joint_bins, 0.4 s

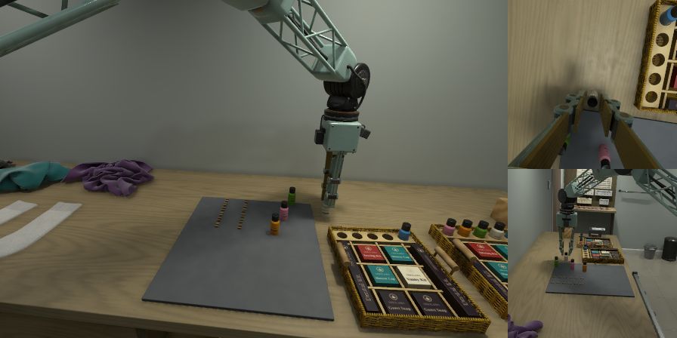R joints 47 57 62 0 61 41, 708 -736 69, 0 0 -100, -100 -2 0, 30. Torso joints 59. Base. Camera 7 -571 442, 92 9 -39, 10 -99 2

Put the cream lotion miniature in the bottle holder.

128 128 128 128 128 128 18 128 128 128 128
